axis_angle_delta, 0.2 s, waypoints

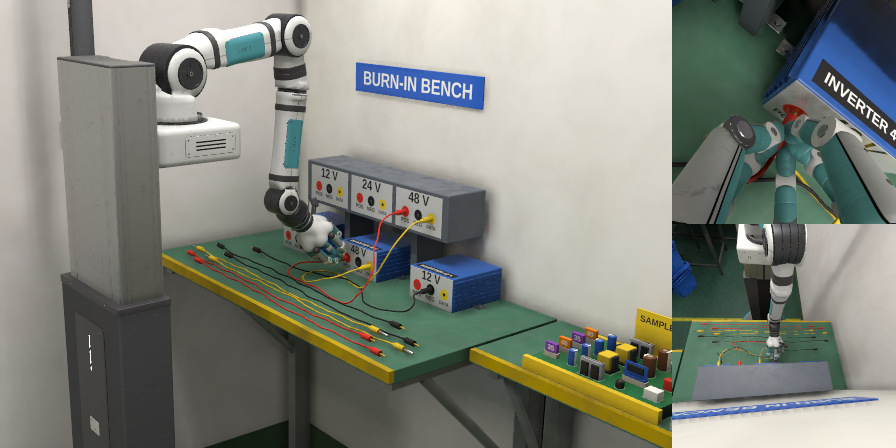R 568 65 54, 72 2 -69, -19 -96 -22, 7, tips 0 -10 146, 10 -3 146, 6 8 145, -6 12 146, -11 -6 146. Base. Camera -895 -1759 752, 60 76 -25, 78 -62 1

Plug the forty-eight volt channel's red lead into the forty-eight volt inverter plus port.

position: 0.8 0.0 0.2; rotation: -0.48 -0.88 0.07 0.5; gripper: 0.0; thumb: 0.0 0.5 -0.2; index: -0.6 0.3 -0.3; middle: -0.3 -0.5 -0.3; ring: 0.3 -0.7 -0.3; little: 0.7 0.4 -0.4
base: 0.0 0.0 0.0
